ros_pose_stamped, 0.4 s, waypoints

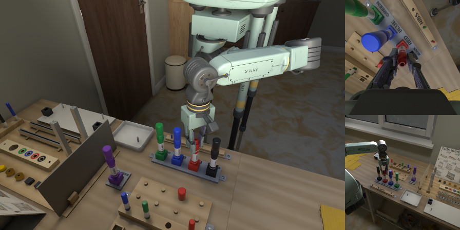R 602 148 871, -1 0 -100, -87 48 1, 23. Base. Camera 1020 357 1355, -64 -46 -62, -57 82 -2
pose: {position: {x: 0.6020, y: 0.1480, z: 0.8713}, orientation: {x: 0.507, y: -0.862, z: -0.002, w: 0.002}}
gripper: {position: 0.0230}
base: {forward: 0.0000, left: 0.0000, turn_left: 0.000}

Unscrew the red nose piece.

pose: {position: {x: 0.6021, y: 0.1480, z: 0.8712}, orientation: {x: 0.812, y: -0.584, z: -0.001, w: 0.002}}
gripper: {position: 0.0383}
